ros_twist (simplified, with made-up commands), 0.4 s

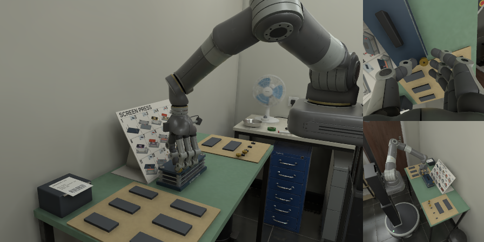R 503 199 110, -4 2 -100, -90 43 5, 31, tips 0 -28 176, 30 26 178, 0 26 178, -30 26 178. Base. Camera 89 968 481, 46 -85 -24, -88 -48 2

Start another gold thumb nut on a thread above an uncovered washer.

twist: {linear: {x: -0.042, y: -0.182, z: 0.043}, angular: {x: -0.01, y: -0.01, z: 1.21}}
gripper: {position: 0.031}
thumb: {thumb_x: 0.000, thumb_y: 0.000, thumb_z: 0.000}
index: {index_x: 0.000, index_y: 0.000, index_z: 0.000}
middle: {middle_x: 0.000, middle_y: 0.000, middle_z: 0.000}
ring: {ring_x: 0.000, ring_y: 0.000, ring_z: 0.000}
cmd_vel: {linear: {x: 0.000, y: 0.000}, angular: {z: 0.000}}
